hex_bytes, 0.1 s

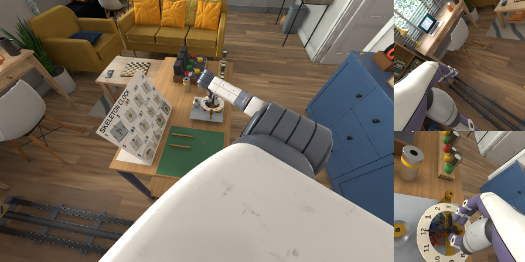R 94 617 662, 0 100 0, 60 0 80, 23, tips 16 28 124, 24 66 125, 6 67 125, -10 40 65, -21 39 59. L -477 244 113, 0 100 0, 78 0 -62, 96, tips 15 12 123, 21 -106 124, 4 -106 125, -13 -107 122, -28 -104 102. Base. Head -52 55. Camera 737, 0 82 57, 100 0 0

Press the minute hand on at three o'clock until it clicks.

7F67FA813800800800D008008447EF8007E07FD8007DD7FD8007F97DE7FE8007E3800800800800800800000800800800800800800800800800800800800800800800800800800800800
